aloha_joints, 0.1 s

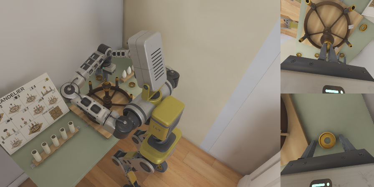R joints 86 20 -120 37 -35 60 -81, 621 -169 18, 9 47 -88, 98 -17 1, 76. L joints 105 14 -76 96 -73 105 -173, 370 0 279, 0 0 -100, 98 20 0, 7. Torso joints 331. Base. Camera -284 627 1147, 36 -57 -74, -79 -61 8
[1.831, 0.242, -1.328, 1.673, -1.278, 1.838, -3.014, 0.07, 1.508, 0.356, -2.100, 0.644, -0.615, 1.053, -1.407, 0.69, 0.331, 0.000, 0.000, 0.000]

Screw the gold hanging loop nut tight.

[1.830, 0.244, -1.328, 1.671, -1.279, 1.839, -3.017, 0.40, 1.507, 0.354, -2.100, 0.640, -0.614, 1.054, -1.408, 0.69, 0.331, 0.000, 0.000, 0.000]
